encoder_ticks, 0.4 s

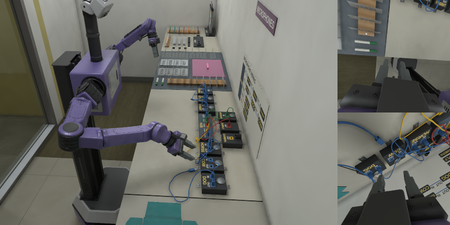R joints 126 92 44 117 -103 -39 -119, 554 -379 138, 73 18 -66, 9 93 35, 50. L joints 132 117 83 119 -19 -148 67, 310 490 264, 20 -22 -96, -6 -98 21, 28. Torso joints 726. Base. Camera 505 -1312 951, -5 84 -54, 100 6 0
3477,3090,2545,3379,878,1604,691,50,3550,3376,2990,3398,1837,364,2808,28,726,0,0,2048

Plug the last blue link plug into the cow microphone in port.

3405,3028,2479,3357,673,1760,498,50,3550,3376,2990,3398,1837,364,2808,28,726,0,0,2048
